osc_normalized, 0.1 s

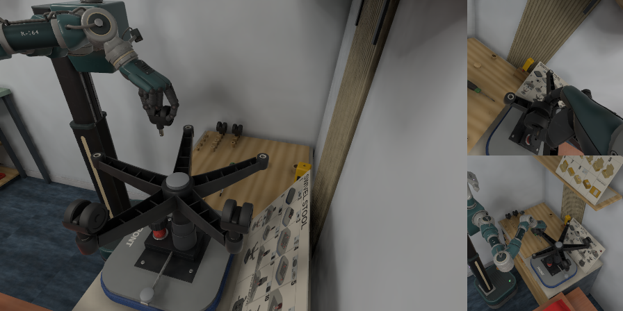R 362 -361 1136, 1 0 -100, 98 -19 1, 39, tips 15 19 124, 25 73 125, 7 73 126, -11 42 56, -22 42 51. Base. Camera 592 -955 1429, -5 82 -57, 100 7 2

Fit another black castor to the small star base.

[-0.117, -0.092, 0.015, -0.005, 0.002, -0.006, 0.48, 0.004, 0.006, -0.003, 0.000, 0.000, 0.000, 0.000, 0.000, 0.000, 0.000, 0.000, 0.000, 0.000, 0.000, 0.000, 0.000, 0.000, 0.000]
